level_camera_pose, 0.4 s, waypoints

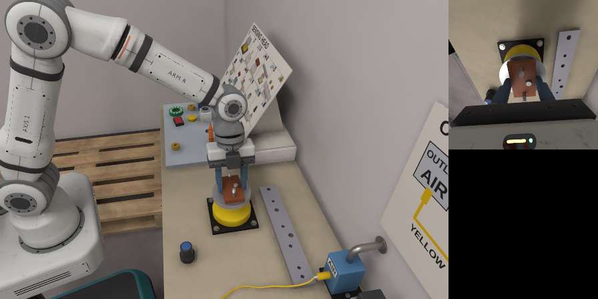R 10 579 571, 3 98 -17, 99 0 17, 49. Camera 673, -1 63 78, 100 2 0
R503645393503598483599500517049

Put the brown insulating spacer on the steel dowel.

R503645393503599483599500517040
